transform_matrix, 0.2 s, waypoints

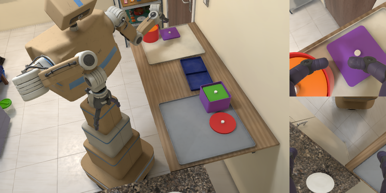R 352 -207 1242, 0 0 -100, 0 100 0, 126, tips 0 -74 146, 0 74 147. L -42 825 1032, -20 57 -80, 95 32 0, 27, tips 0 23 130, 0 -21 131. Base. Camera 935 -612 2095, -44 51 -74, 81 58 -9
right matrix: -1.000 0.001 -0.001 0.352 0.001 1.000 -0.001 -0.207 0.001 -0.001 -1.000 1.242; gripper: 0.126; thumb: 0.000 -0.074 0.146; index: 0.000 0.074 0.147
left matrix: -0.253 0.947 -0.196 -0.042 0.755 0.320 0.572 0.825 0.604 -0.003 -0.797 1.032; gripper: 0.027; thumb: 0.000 0.023 0.130; index: 0.000 -0.021 0.131
base: 0.000 0.000 0.000

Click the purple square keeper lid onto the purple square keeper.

right matrix: -1.000 0.001 -0.001 0.352 0.001 1.000 -0.001 -0.208 0.001 -0.001 -1.000 1.242
left matrix: -0.252 0.949 -0.190 -0.013 0.754 0.315 0.576 0.856 0.606 0.001 -0.795 1.013
